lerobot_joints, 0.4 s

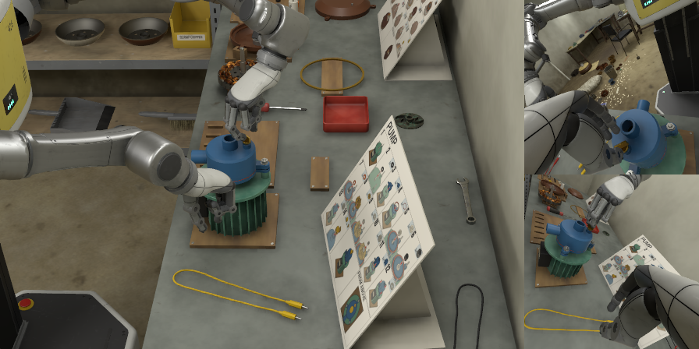R joints 94 90 -105 123 93 -30 5, 582 -329 225, 0 0 -100, 71 70 0, 9, tips 16 32 134, 17 69 136, 7 47 81, -11 44 71. L joints 89 26 -68 69 125 -86 -74, 630 -51 248, 0 1 -100, 71 71 1, 20, tips 16 -32 134, 26 -69 135, 7 -69 135, -11 -44 71. Torso joints 725. Base. Camera 798 -1569 1246, -7 80 -59, 100 6 -4
{"right_j1.pos": 94.0, "right_j2.pos": 90.4, "right_j3.pos": -105.0, "right_j4.pos": 123.4, "right_j5.pos": 93.4, "right_j6.pos": -29.8, "right_j7.pos": 4.6, "right_grip.pos": 9, "right_thumb_x.pos": 15.6, "right_thumb_y.pos": 32.5, "right_thumb_z.pos": 134.5, "right_index_x.pos": 16.5, "right_index_y.pos": 68.7, "right_index_z.pos": 135.6, "right_middle_x.pos": 7.1, "right_middle_y.pos": 47.4, "right_middle_z.pos": 80.6, "right_ring_x.pos": -11.0, "right_ring_y.pos": 43.7, "right_ring_z.pos": 71.0, "left_j1.pos": 89.2, "left_j2.pos": 26.4, "left_j3.pos": -67.8, "left_j4.pos": 69.3, "left_j5.pos": 125.2, "left_j6.pos": -85.6, "left_j7.pos": -74.2, "left_grip.pos": 20, "left_thumb_x.pos": 15.6, "left_thumb_y.pos": -32.4, "left_thumb_z.pos": 133.9, "left_index_x.pos": 25.8, "left_index_y.pos": -69.4, "left_index_z.pos": 135.4, "left_middle_x.pos": 7.1, "left_middle_y.pos": -68.6, "left_middle_z.pos": 135.3, "left_ring_x.pos": -10.8, "left_ring_y.pos": -43.5, "left_ring_z.pos": 70.9, "t1.pos": 724.9, "forward.pos": 0.0, "left.pos": 0.0, "turn_left.pos": 0.0}

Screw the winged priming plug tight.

{"right_j1.pos": 94.1, "right_j2.pos": 90.5, "right_j3.pos": -104.9, "right_j4.pos": 123.4, "right_j5.pos": 93.9, "right_j6.pos": -30.0, "right_j7.pos": 4.1, "right_grip.pos": 9, "right_thumb_x.pos": 15.4, "right_thumb_y.pos": 32.7, "right_thumb_z.pos": 134.4, "right_index_x.pos": 16.4, "right_index_y.pos": 68.6, "right_index_z.pos": 135.6, "right_middle_x.pos": 7.1, "right_middle_y.pos": 47.4, "right_middle_z.pos": 80.7, "right_ring_x.pos": -11.0, "right_ring_y.pos": 43.9, "right_ring_z.pos": 70.5, "left_j1.pos": 92.2, "left_j2.pos": 40.1, "left_j3.pos": -79.7, "left_j4.pos": 94.5, "left_j5.pos": 113.1, "left_j6.pos": -50.5, "left_j7.pos": -25.8, "left_grip.pos": 21, "left_thumb_x.pos": 15.1, "left_thumb_y.pos": -31.3, "left_thumb_z.pos": 133.9, "left_index_x.pos": 25.7, "left_index_y.pos": -70.2, "left_index_z.pos": 135.4, "left_middle_x.pos": 7.1, "left_middle_y.pos": -69.4, "left_middle_z.pos": 135.4, "left_ring_x.pos": -10.8, "left_ring_y.pos": -43.7, "left_ring_z.pos": 70.5, "t1.pos": 722.8, "forward.pos": 0.0, "left.pos": 0.1, "turn_left.pos": 0.0}
